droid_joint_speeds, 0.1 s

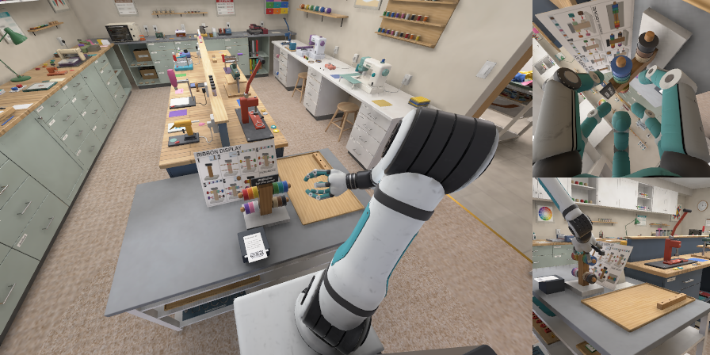R joints 50 19 123 63 76 129, 471 -152 271, 53 71 -46, -80 60 1, 50, tips 0 -53 147, 50 -17 147, 14 20 147, 13 -17 94, -23 -8 147. Torso joints 675. Base. Camera 18 163 844, 68 -20 -71, -28 -96 0

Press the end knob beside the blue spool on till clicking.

[0.02, -0.01, 0.01, -0.01, 0.01, 0.00, 0.68, 0.000, 0.000, 0.000, 0.000, 0.000, 0.000, 0.000, 0.000, 0.000, 0.000, 0.000, 0.000, 0.000, 0.000, 0.000, 0.000, 0.000, 0.000, 0.00]
